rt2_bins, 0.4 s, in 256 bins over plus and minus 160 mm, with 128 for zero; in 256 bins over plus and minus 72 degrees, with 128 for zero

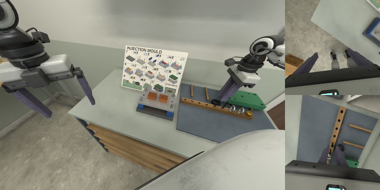R 305 -576 116, 0 0 -100, 81 -58 0, 27. L 436 115 223, 0 0 -100, 0 -100 0, 128. Base. Camera 145 -32 487, 65 -28 -70, -39 -92 0

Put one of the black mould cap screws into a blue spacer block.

0 128 128 110 128 128 128 201 128 128 128 128 128 128 0 128 128 128
